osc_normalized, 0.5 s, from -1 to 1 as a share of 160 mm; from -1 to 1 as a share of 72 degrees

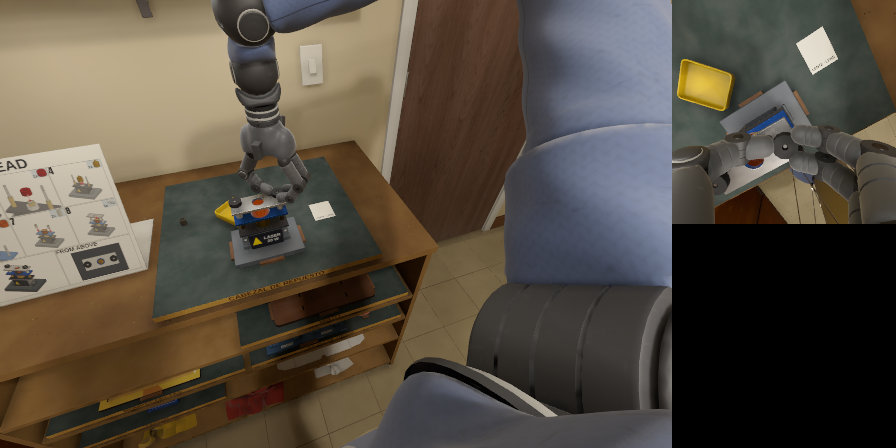R 628 -241 165, 0 0 -100, -77 -64 0, 15, tips 0 -21 159, 15 16 160, -15 17 159. Base. Camera 123 -53 587, 58 -41 -70, -57 -82 0

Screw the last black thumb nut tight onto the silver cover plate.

[0.001, -0.004, -0.001, 0.002, 0.002, -0.708, 1.00, 0.000, 0.000, 0.000, 0.000, 0.000, 0.000, 0.000, 0.000, 0.000, 0.000, 0.000, 0.000]
